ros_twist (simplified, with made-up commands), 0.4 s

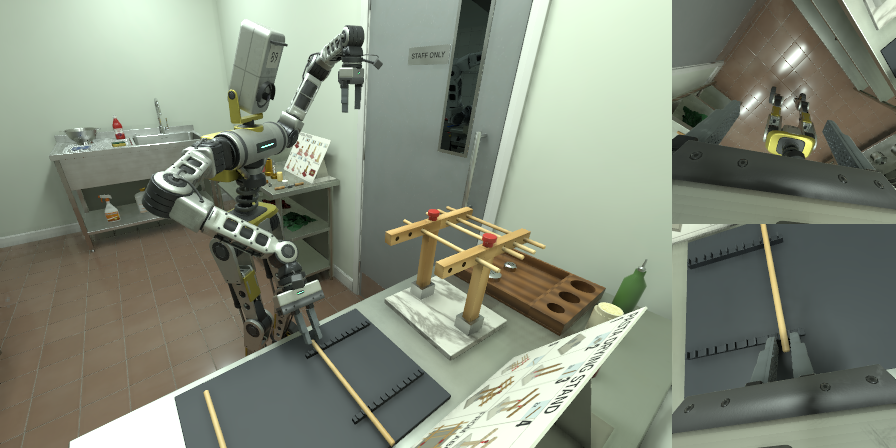R 516 -451 43, 54 -35 -77, -53 -85 0, 18. L 380 136 501, 0 0 -100, 0 -100 0, 110. Base. Camera 783 -926 602, -36 83 -44, 92 40 0

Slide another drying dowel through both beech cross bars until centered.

right_twist: {linear: {x: -0.002, y: 0.000, z: -0.027}, angular: {x: 0.00, y: 0.00, z: 0.00}}
right_gripper: {position: 0.018}
left_twist: {linear: {x: 0.000, y: 0.000, z: 0.000}, angular: {x: 0.00, y: 0.00, z: 0.00}}
left_gripper: {position: 0.110}
cmd_vel: {linear: {x: 0.000, y: 0.000}, angular: {z: 0.000}}
